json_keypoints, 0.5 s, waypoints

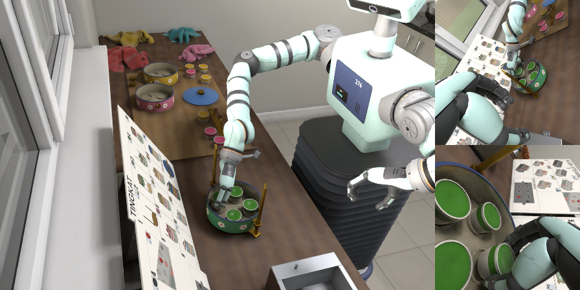R 557 142 60, 30 0 -96, 36 93 11, 38, tips 13 12 105, 18 62 105, 4 62 105. L 316 400 274, 6 -6 -100, -70 71 -9, 38, tips 13 -14 104, 18 -65 105, 4 -65 105. Base. Camera 781 778 796, -24 -74 -62, -96 27 5
{"right": {"points": [521.2, 142.0, 174.5, 546.3, 115.5, 56.6, 567.0, 169.1, 63.1], "thumb": [12.8, 11.5, 104.6], "index": [18.1, 62.2, 105.3], "middle": [3.9, 61.6, 104.9]}, "left": {"points": [308.8, 407.1, 393.5, 295.8, 420.1, 271.4, 336.0, 379.1, 276.4], "thumb": [12.9, -14.4, 104.3], "index": [17.7, -64.7, 105.5], "middle": [3.6, -64.6, 105.1]}, "base": [0.0, 0.0, 0.000]}

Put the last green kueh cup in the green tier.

{"right": {"points": [524.2, 142.1, 161.8, 548.9, 123.0, 44.0, 564.5, 162.9, 48.7], "thumb": [13.6, 23.7, 103.3], "index": [17.6, 55.4, 104.2], "middle": [4.2, 56.9, 103.5]}, "left": {"points": [308.8, 406.9, 393.5, 295.7, 420.0, 271.5, 336.0, 378.9, 276.4], "thumb": [13.1, -14.1, 104.4], "index": [17.7, -64.6, 105.5], "middle": [3.6, -65.0, 105.3]}, "base": [0.0, 0.1, 0.000]}
